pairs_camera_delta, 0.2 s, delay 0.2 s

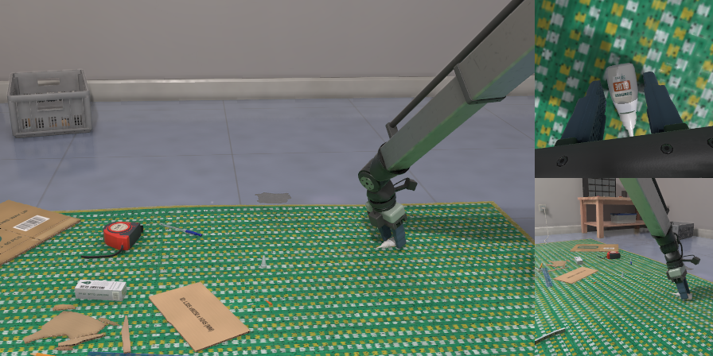R 333 159 1699, 31 77 56, 58 31 -75, 42. Camera 806, 2 -93 -38

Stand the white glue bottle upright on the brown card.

position x=-28 y=+4 z=-19 rotation rx=+9.3 ry=+5.3 rz=-12.1 grip=-22
